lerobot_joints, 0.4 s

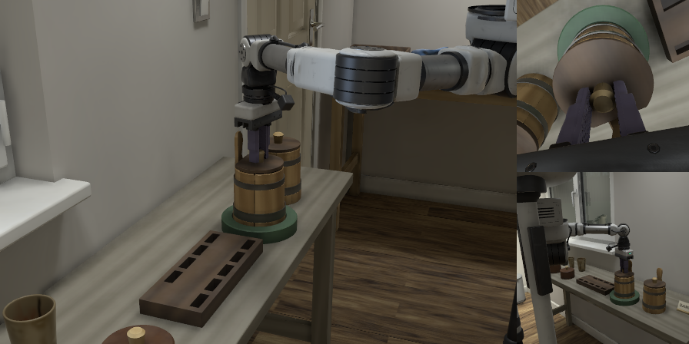R joints -64 94 91 111 -94 -87 -33, 698 66 173, 0 -1 -100, 24 97 -1, 25. Torso joints 645. Base. Camera 229 1261 613, 34 -87 -35, -93 -37 0
{"j1.pos": -64.3, "j2.pos": 94.1, "j3.pos": 91.1, "j4.pos": 111.5, "j5.pos": -93.9, "j6.pos": -87.0, "j7.pos": -33.1, "grip.pos": 22, "t1.pos": 645.0, "forward.pos": 0.0, "left.pos": 0.0, "turn_left.pos": 0.0}

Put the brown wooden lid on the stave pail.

{"j1.pos": -64.2, "j2.pos": 93.8, "j3.pos": 91.4, "j4.pos": 111.5, "j5.pos": -93.6, "j6.pos": -86.9, "j7.pos": -33.1, "grip.pos": 37, "t1.pos": 645.0, "forward.pos": -0.2, "left.pos": 0.0, "turn_left.pos": 0.0}
